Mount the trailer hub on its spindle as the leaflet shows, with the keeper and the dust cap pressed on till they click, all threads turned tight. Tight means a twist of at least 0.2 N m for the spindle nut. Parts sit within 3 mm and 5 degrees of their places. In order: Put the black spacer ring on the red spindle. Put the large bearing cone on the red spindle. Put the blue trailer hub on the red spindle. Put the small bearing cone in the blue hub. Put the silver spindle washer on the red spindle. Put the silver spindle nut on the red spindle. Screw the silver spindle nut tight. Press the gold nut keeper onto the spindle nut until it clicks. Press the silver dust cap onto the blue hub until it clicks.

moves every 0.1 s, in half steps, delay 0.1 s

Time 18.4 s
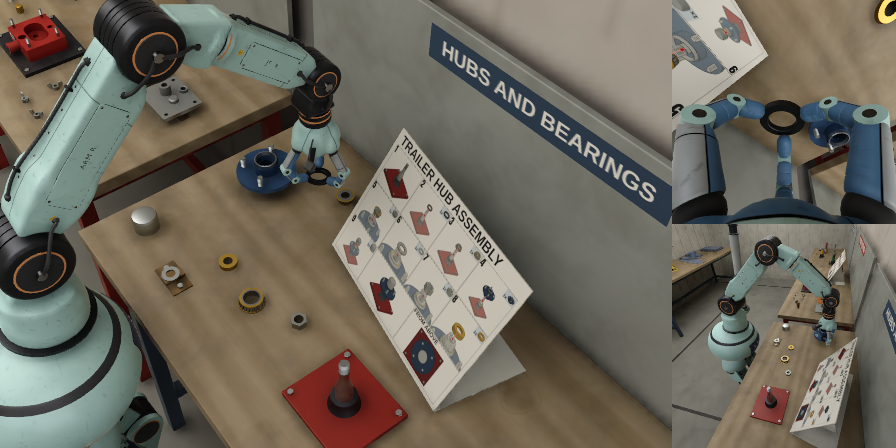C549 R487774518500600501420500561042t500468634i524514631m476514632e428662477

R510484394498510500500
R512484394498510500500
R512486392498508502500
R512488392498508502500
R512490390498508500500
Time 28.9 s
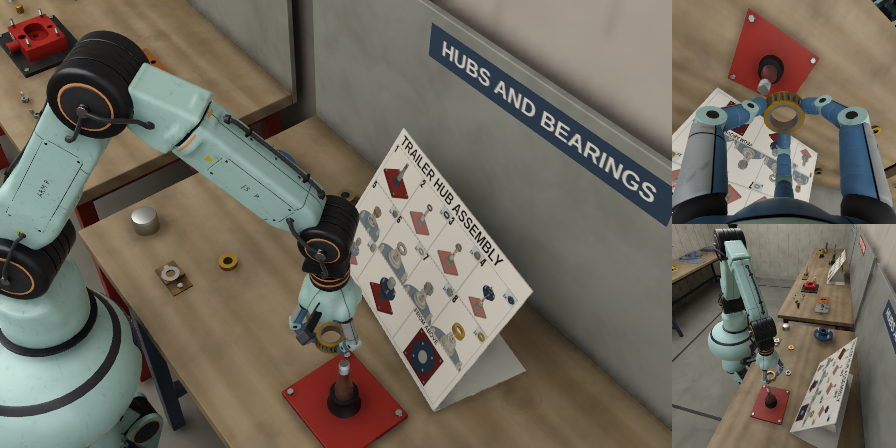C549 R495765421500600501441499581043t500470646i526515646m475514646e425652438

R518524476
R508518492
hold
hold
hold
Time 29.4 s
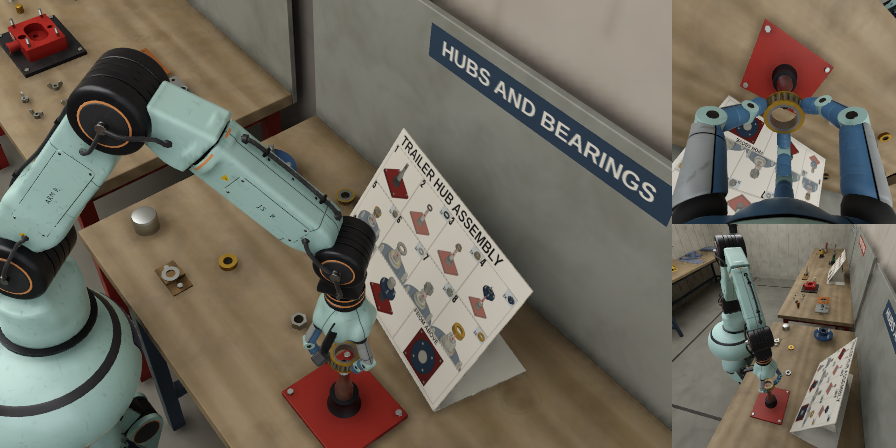C549 R499769416500600500441500581043t500470646i526515646m475514646e431656435

R498514502
R496528502
R498534502
R500534500
R500540500
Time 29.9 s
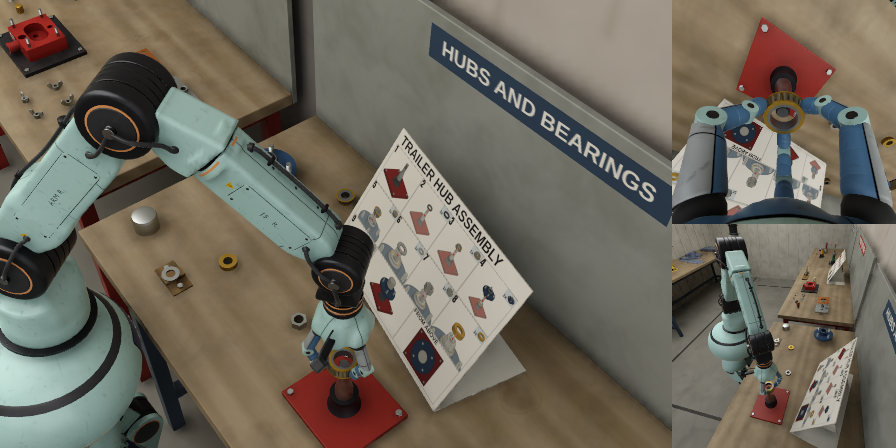C549 R498775416500600500441500581043t500470646i526515646m475514646e433657435

R500548500
R500552500
R500554500
R500552500
R498550500
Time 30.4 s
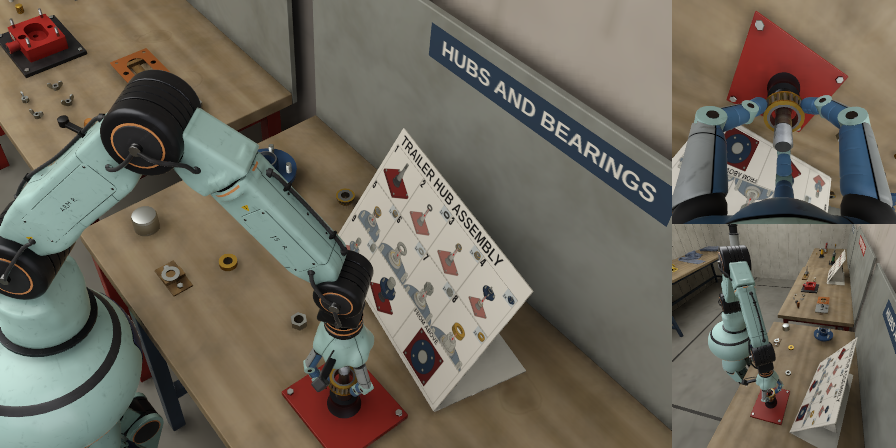C549 R498788416500600500441499581043t500470646i526515646m475514646e439663433

R498540500
R500528500i482488492
R500514500
hold
R498502500
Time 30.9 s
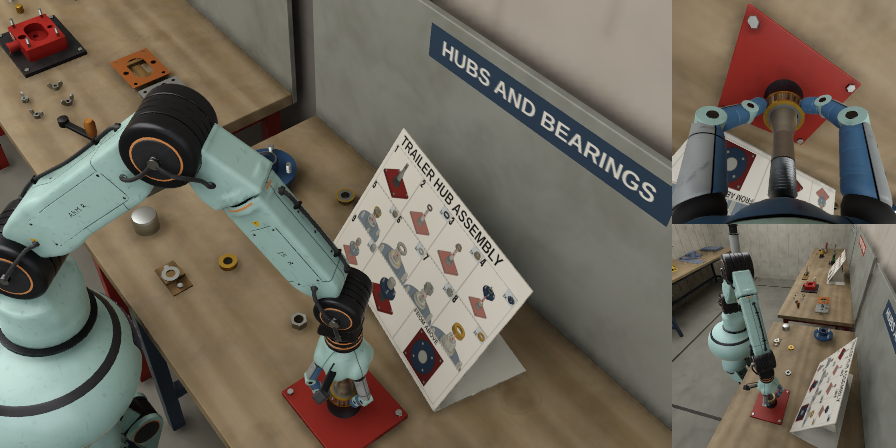C549 R498796416500600500441500581043t500470646i526515646m475514646e444668432

hold
Rt500512496i486491495m514491495
Rt500504499i495497499m505497499
R500500500t500499500i501501500m499501500
Rt500497500i503502500m498502500
R500496500t500496500i504502500m496502500
R500478500t500483500i515509500m484509500
R500458502t500473500i524514500m475515500
R508438514t500465500i530518500m469518500
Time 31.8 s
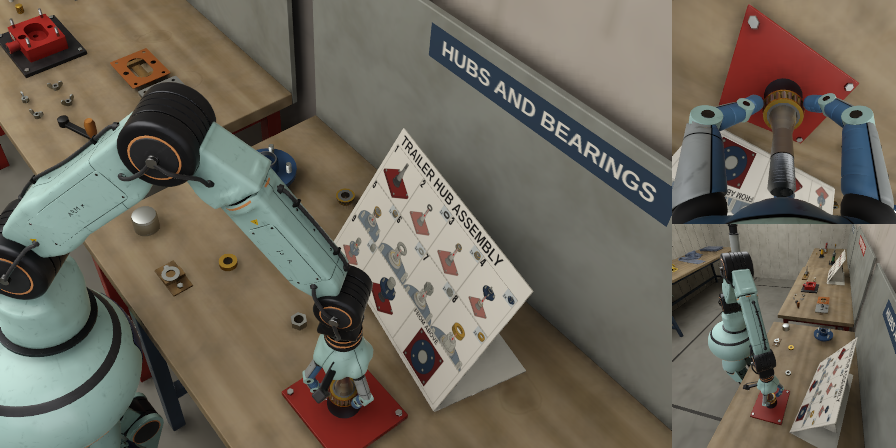C549 R498794416500600500441500581058t500462647i532518646m469518647e443667432

R513428530t500468500i530517500m470518500
R509440562t500481500i521512499m479512499
R500462592t500492500
R488478606t500495499
R480486608
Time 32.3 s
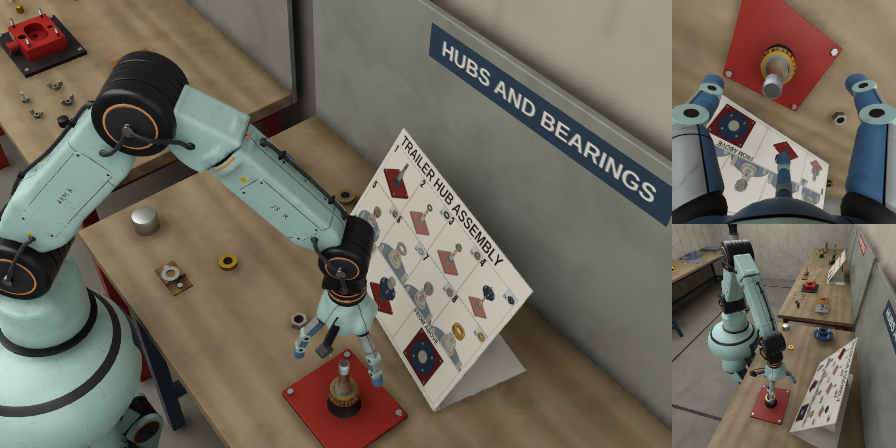C549 R500779429500600500441500581142t500421647i570540646m430541647e436659440

R476490606t500499499
R474492603
R470494607t500501500
R468496605
R468498603
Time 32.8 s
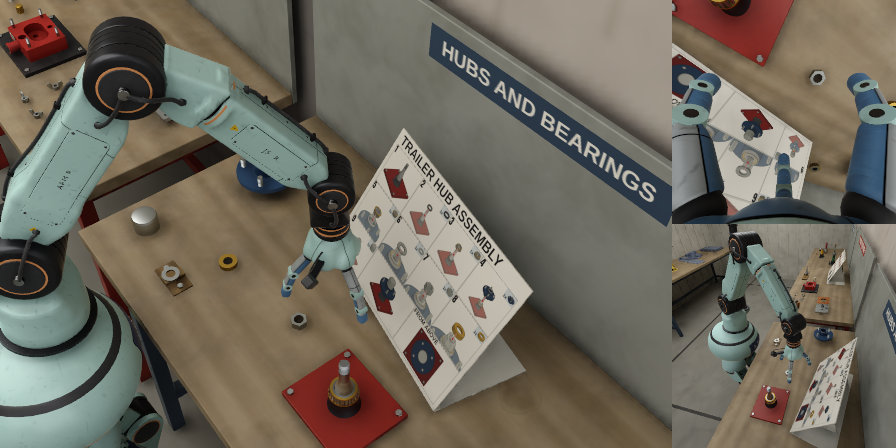C549 R493776458500600499441501581142t500418646i571541646m429541646e429655452

R466498603
R466500605
R466500603
R464502603
R464504601
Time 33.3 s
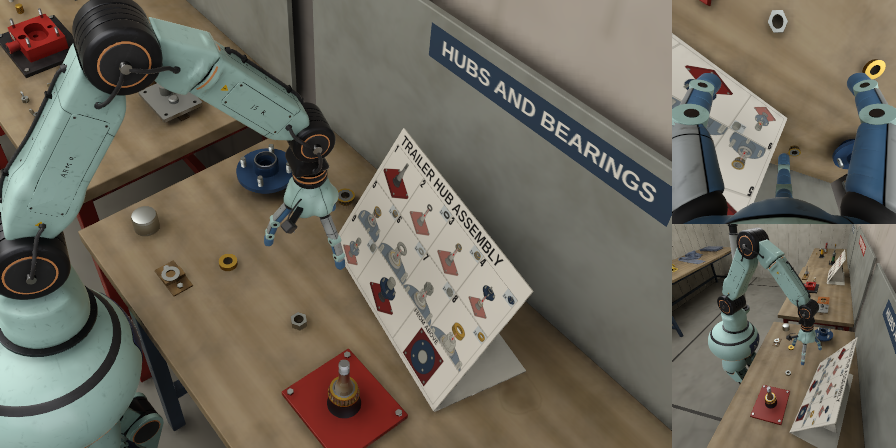C549 R484776487500600499441501581142t500418646i571541646m429541646e425655464

R462506601
R462506603
R462508603
R464508603
R462510601
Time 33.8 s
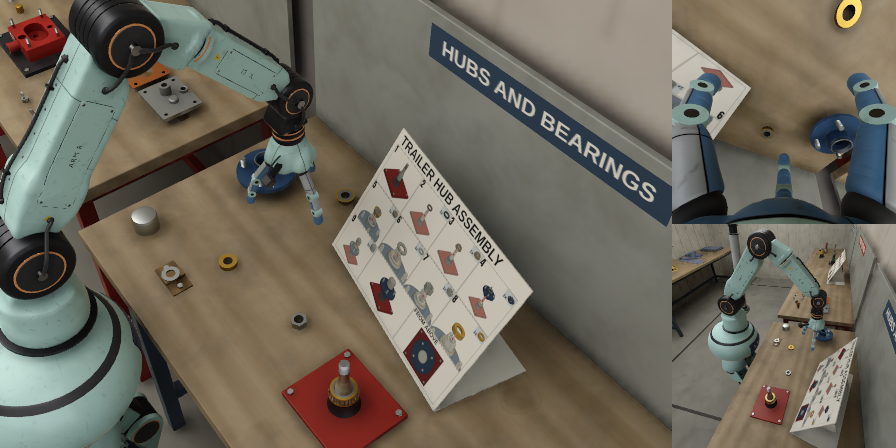C549 R474777515500600499441501581142t500418646i571541646m429541646e422658476

R462512599
R460518601
R462520597
R466524589
R473528573
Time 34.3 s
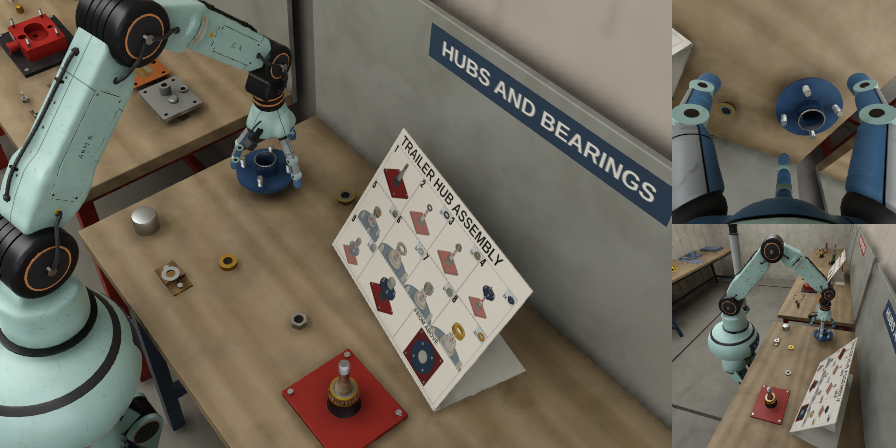C549 R464781542500600499441501581142t500418646i571541646m429541646e420665490

R479530550
R487528528
R496516512
hold
R500500500
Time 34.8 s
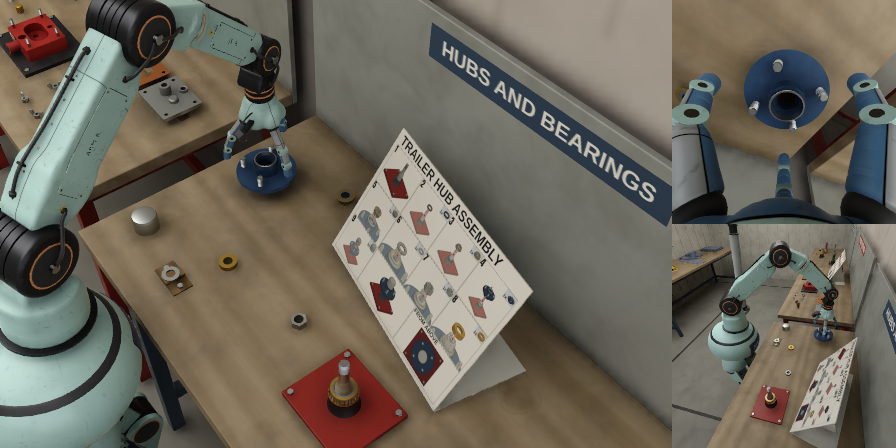C549 R459788555500600499441501581142t500418646i571541646m429541646e420672499

hold
R500504500t500505500i495497500m505497500
R498522500t500506500
R496540498t500505500i495498500m504498500
R496544498t500504500i495498500m504498500
R496540500i495497500m504498500
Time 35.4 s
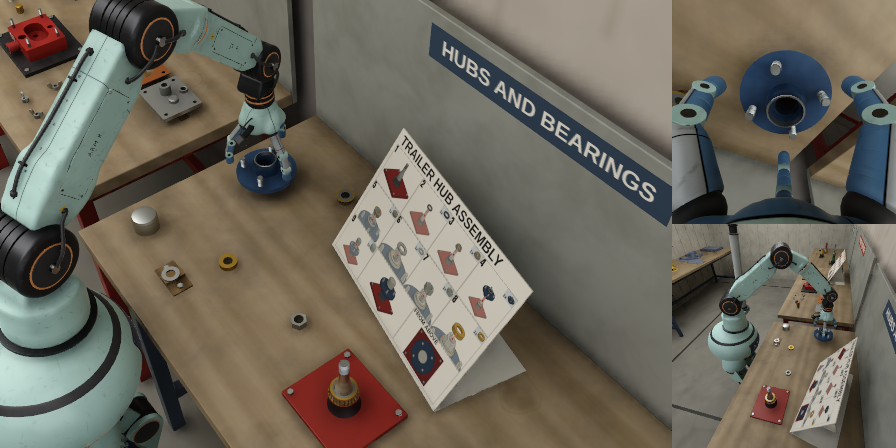C549 R459793555500600499441500581136t500424646i566538646m434538647e421674500

R498532500t500503500i496497500m504498500
R498528500t500503500i496497500m504498500
R500520500t500503500i496498500m504498500
R500514500t500501500i499499500m501499500
Rt500503502i494496502m506496502
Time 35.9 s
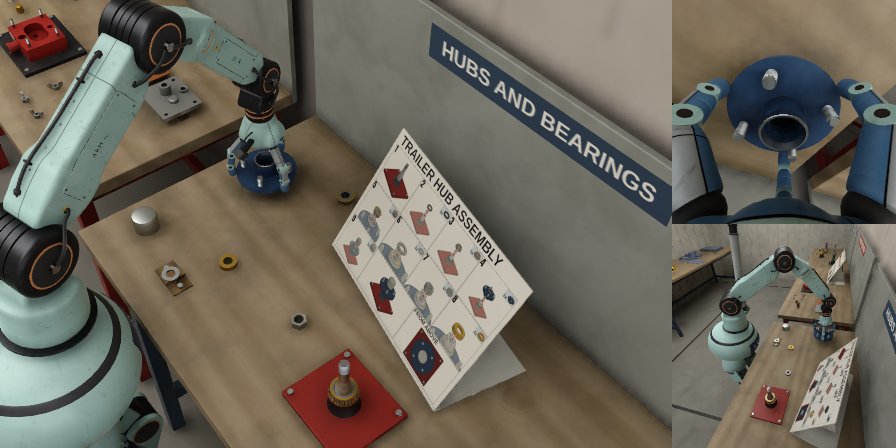C549 R458801555500600500441500581127t500428646i561535646m437536646e423678503

Rt500507502i489493503m511493503
hold
Ri489494502
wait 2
Rt500515502i478487502m522488502
Rt500528501i462477498m539478499
Rt500538499i451471493m550472494
R500500498i451471492m549472494
R500486496
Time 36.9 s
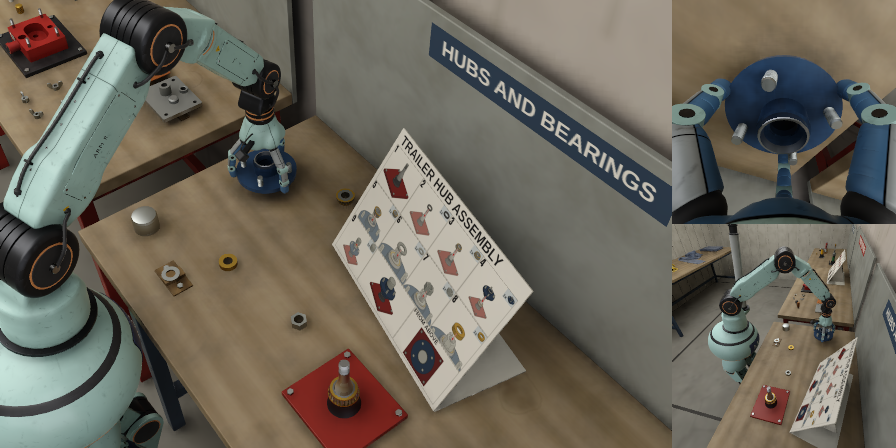C549 R458802555500600500441500581123t500430647i560535647m439535647e423679503

R502470490
R511450466
R519436440502498498500
R526428419
R528434409
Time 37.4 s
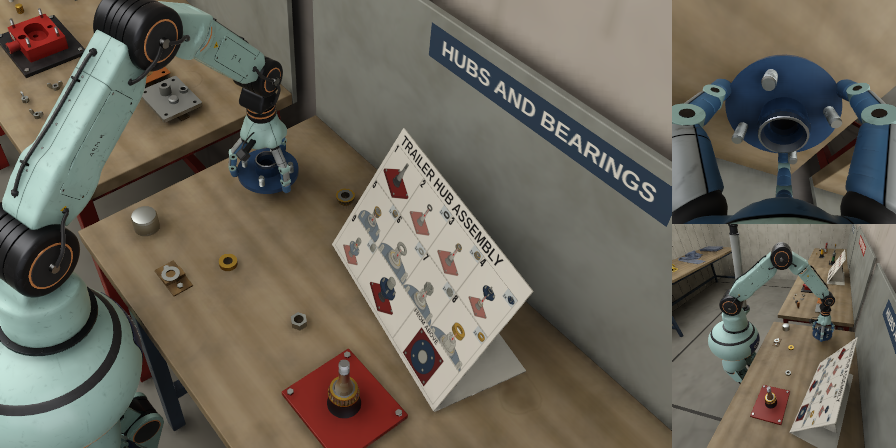C549 R460795547500600500441500581123t500430647i560535647m440535647e422672497

R528444405
R526454403
R528456403498498500500
R528456403
R528458403
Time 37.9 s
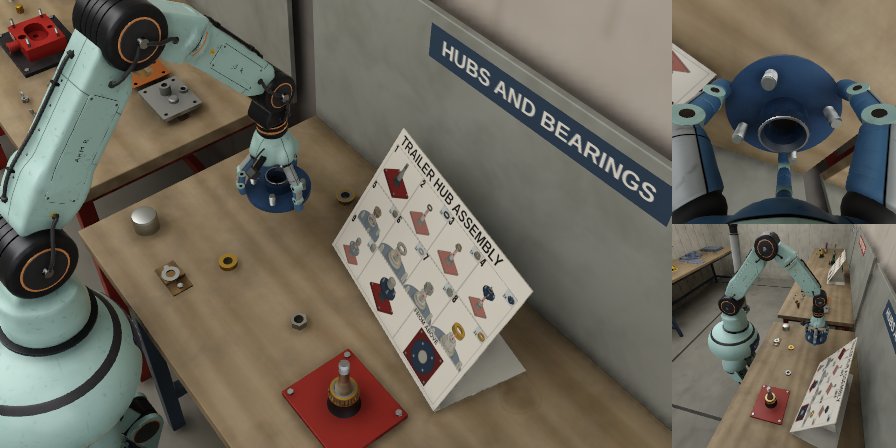C549 R468783522500600500440500580123t500430647i560534647m440535647e421659480

R528460403
R530460401
R528460401498498500500
R528462401
R528464401
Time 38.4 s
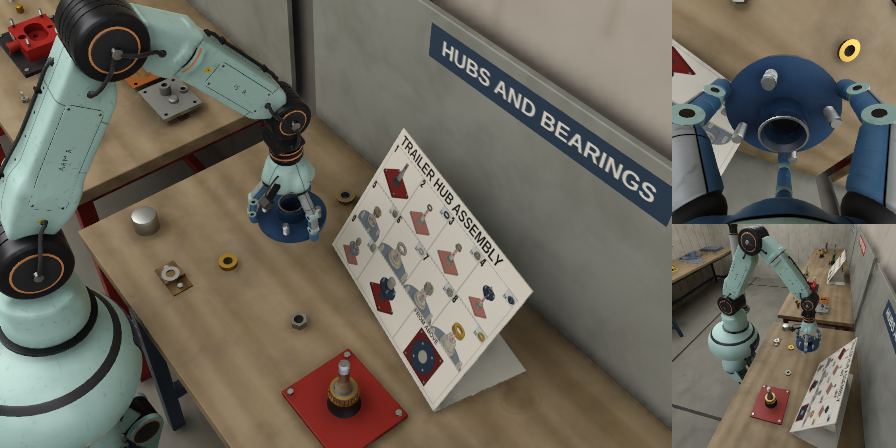C549 R476775495500600500439500579123t500430647i560534647m440535647e419652466

R530464401
R530464401498498500500
R528464403
R528466401
R530468401
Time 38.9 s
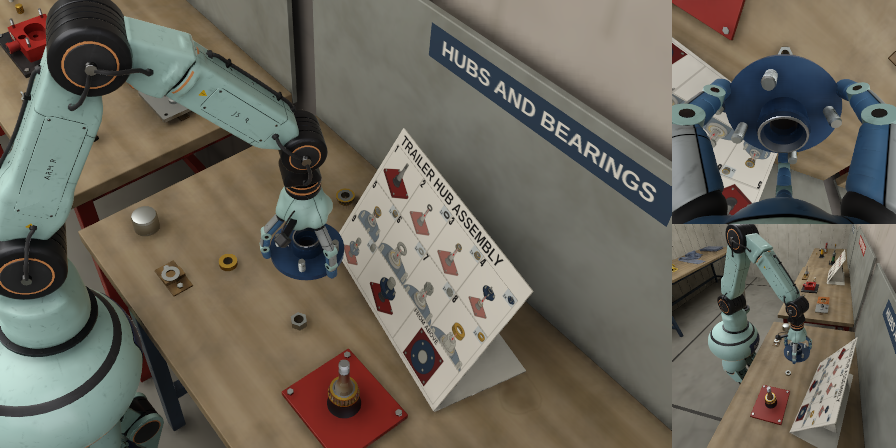C549 R483768468500600501438499579123t500430647i560534647m440535647e418649454

R530468401
R528470401
R528470401498498500500
R530472399
R528476401
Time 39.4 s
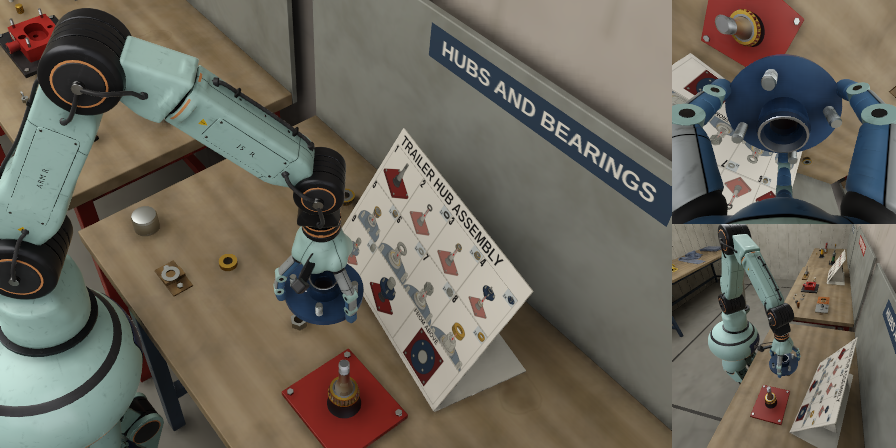C549 R491762441500600501438499578123t500430647i560534647m440535647e420649445

R526482411
R522486422
R515494444
R509500466
R504498484498498498500
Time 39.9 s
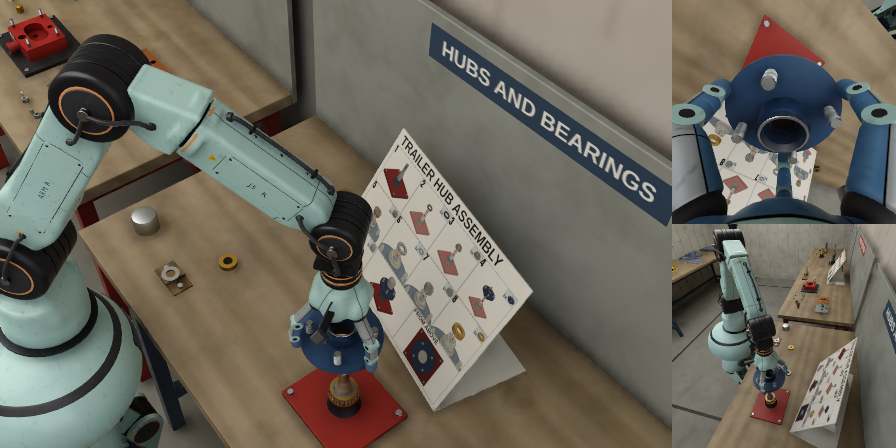C549 R498760418499600501437499578123t500430647i560534647m440535647e426653437

hold
hold
hold
hold
hold
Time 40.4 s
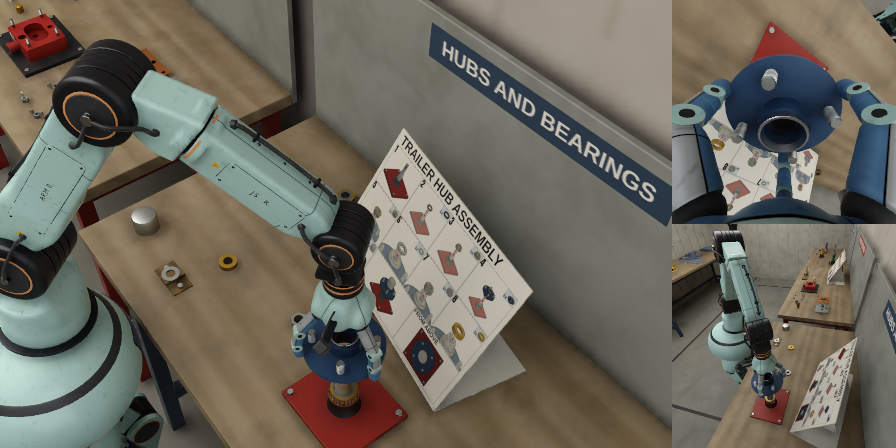C549 R498761416500600500437500577123t500430647i560534647m440535647e427653436

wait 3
R496504502
R496520502
R498526502
R500524500
R498532500
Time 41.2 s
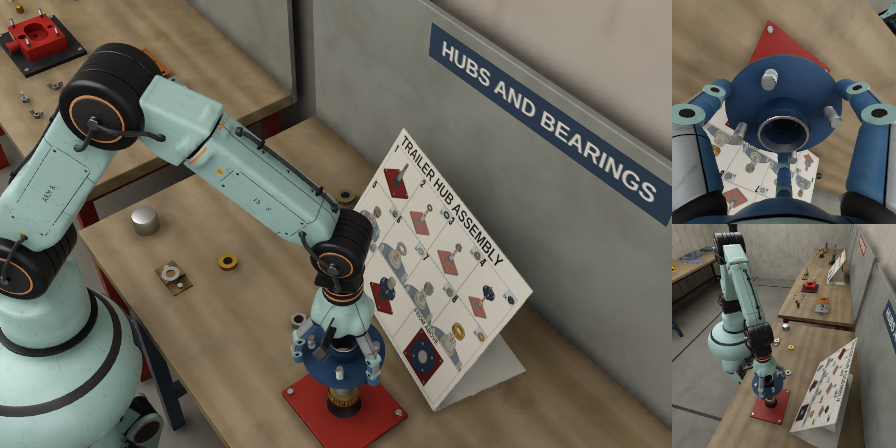C549 R498767416500600500437500577123t500430647i560534647m440535647e429655435

R496538500
R498544502
R500544502
R498546500
R498542500
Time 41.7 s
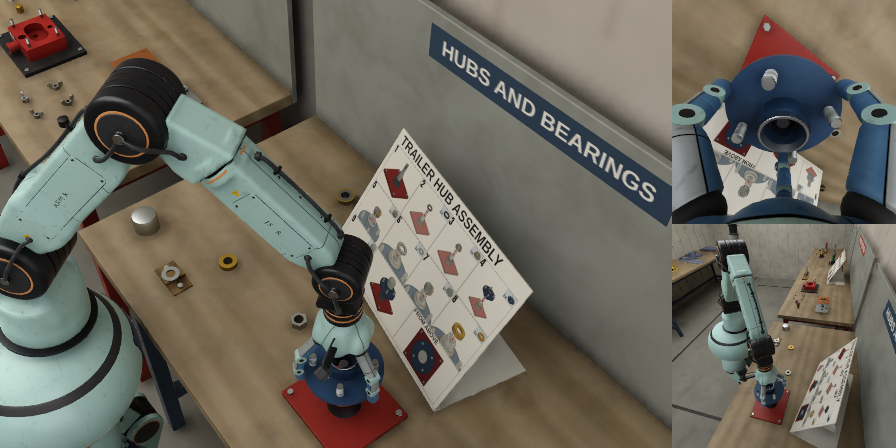C549 R498780416500600500437500577123t500430647i560534647m440535647e436660434

R498530500
R498516500
R498502500
hold
hold
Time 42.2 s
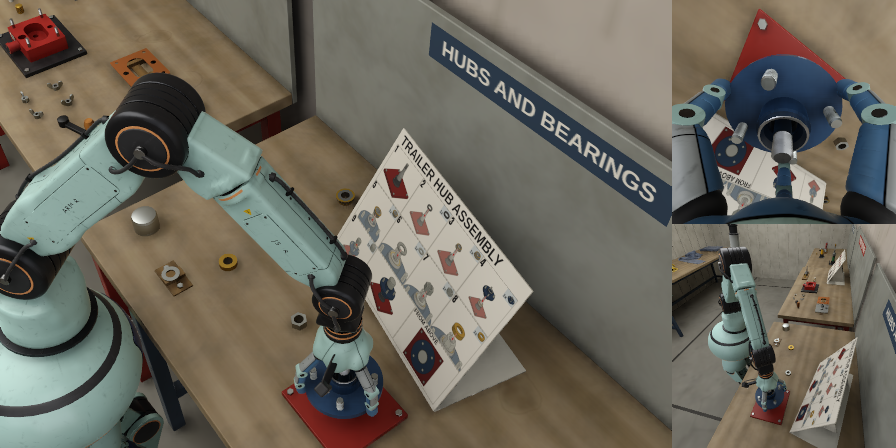C549 R498789416500600500437500577123t500430647i560534647m440535647e440664433

R498504500t500533500i455474495m544474496
Rt500523503i472484502m527484502
Rt500506503i489494505m511494505
Rt500493501i505503502m498502502
Rt500492499i510506499m491505499
Rt500494499m491505498
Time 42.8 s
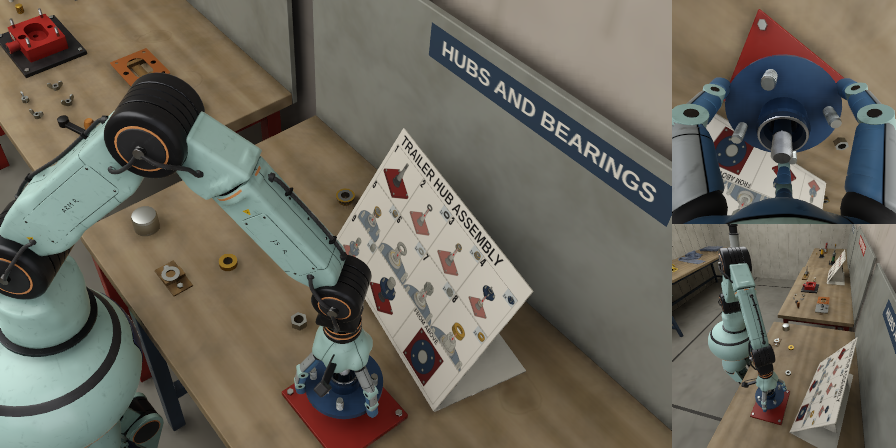C549 R498789416500600500437500577127t500427649i561535649m438536649e440664433

Rt500494498i507504498m493504498
Rt500496499
hold
R500480500t500512500i489494500m510494500
R500440500t500513500i489494500
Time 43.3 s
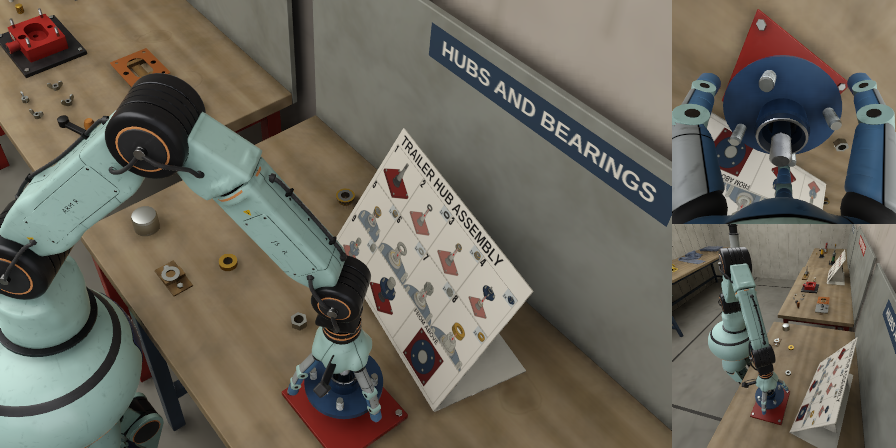C549 R498790416500600500437500577142t500418646i571541647m429541647e441664433

R504416508t500511499i491495499m509495499
R514414520500502500500t500507499i492495499m508495499
R511434544t500505500i490494500m509495500
R498466576t500505500i490494500m510494500
R486492600502502502500t500506500i489494500m511494500
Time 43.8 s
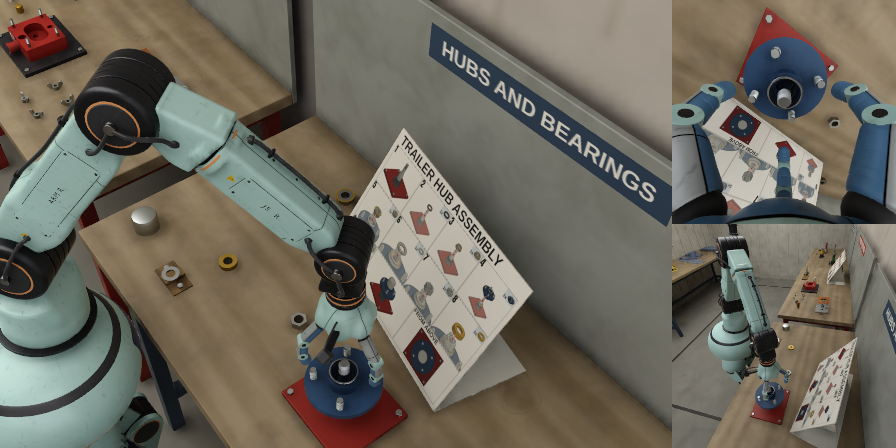C549 R500771421501600500437501578112t500434646i555532647m445532647e432656437

R478504604t500507500i490494500m510494500
R474508601500502500500t500508500i490494500m510494500
R472512599t500508500i490494496m510494496
R470514601502502500500t500509500i490494492m510494492
R472516601t500509500i489494488m511494488
